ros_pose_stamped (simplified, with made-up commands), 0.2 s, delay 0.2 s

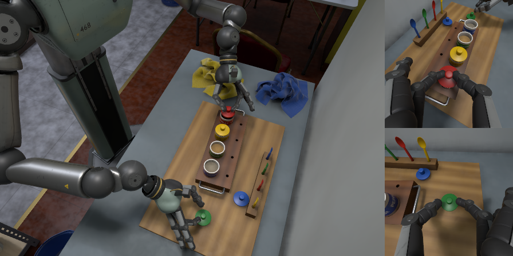R 628 -198 890, 69 29 -67, 39 -92 1, 27, tips 0 -23 145, 23 103 129, 0 21 147, -23 99 133. L 510 151 936, 46 -56 -69, -78 -62 -1, 10, tips 0 15 144, 23 -77 145, 0 -13 146, -23 -87 141. Base. Camera 751 -401 1664, -33 46 -83, 81 59 1
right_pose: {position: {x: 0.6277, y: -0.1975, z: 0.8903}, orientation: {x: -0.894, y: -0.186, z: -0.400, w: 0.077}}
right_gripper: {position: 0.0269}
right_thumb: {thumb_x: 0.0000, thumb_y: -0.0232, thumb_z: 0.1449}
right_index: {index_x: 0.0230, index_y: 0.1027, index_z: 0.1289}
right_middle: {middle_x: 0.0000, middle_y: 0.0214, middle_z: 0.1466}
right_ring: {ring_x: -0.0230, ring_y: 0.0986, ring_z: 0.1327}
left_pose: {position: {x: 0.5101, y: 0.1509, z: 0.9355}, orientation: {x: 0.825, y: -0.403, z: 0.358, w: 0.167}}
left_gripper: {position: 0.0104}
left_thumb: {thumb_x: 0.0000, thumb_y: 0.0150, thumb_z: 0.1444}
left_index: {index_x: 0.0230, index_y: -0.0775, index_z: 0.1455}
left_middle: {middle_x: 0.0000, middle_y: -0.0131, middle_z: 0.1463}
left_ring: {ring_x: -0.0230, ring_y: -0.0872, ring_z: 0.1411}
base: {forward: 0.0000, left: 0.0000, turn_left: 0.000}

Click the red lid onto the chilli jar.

right_pose: {position: {x: 0.6287, y: -0.2007, z: 0.8882}, orientation: {x: -0.895, y: -0.180, z: -0.401, w: 0.074}}
right_thumb: {thumb_x: 0.0000, thumb_y: -0.0231, thumb_z: 0.1449}
right_index: {index_x: 0.0230, index_y: 0.1021, index_z: 0.1296}
right_middle: {middle_x: 0.0000, middle_y: 0.0213, middle_z: 0.1466}
right_ring: {ring_x: -0.0230, ring_y: 0.1027, ring_z: 0.1286}
left_pose: {position: {x: 0.5100, y: 0.1508, z: 0.9356}, orientation: {x: 0.825, y: -0.403, z: 0.358, w: 0.167}}
left_gripper: {position: 0.0000}
left_thumb: {thumb_x: 0.0000, thumb_y: -0.0077, thumb_z: 0.1326}
left_index: {index_x: 0.0230, index_y: -0.0774, index_z: 0.1456}
left_middle: {middle_x: 0.0000, middle_y: 0.0229, middle_z: 0.1234}
left_ring: {ring_x: -0.0230, ring_y: -0.0875, ring_z: 0.1410}
base: {forward: -0.0002, left: -0.0002, turn_left: 0.000}
